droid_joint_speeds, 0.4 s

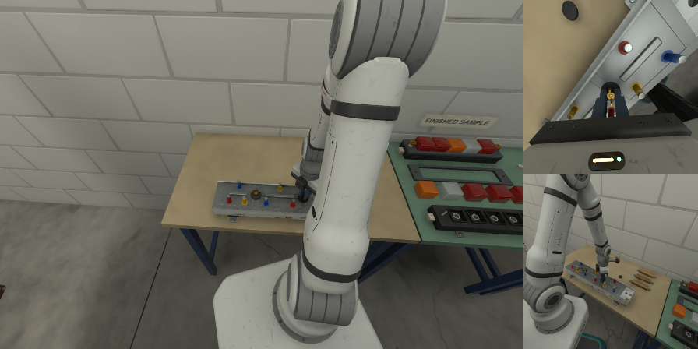R joints 22 22 139 0 19 42, 374 -130 88, 0 0 -100, -90 -43 0, 13. Torso joints 572. Base. Head -15 52. Camera -4 130 747, 60 -16 -78, -27 -96 0

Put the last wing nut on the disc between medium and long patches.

[0.00, 0.00, 0.00, -0.01, 0.01, 0.33, 0.75, 0.000, 0.000, 0.000, 0.000, 0.00, 0.00]
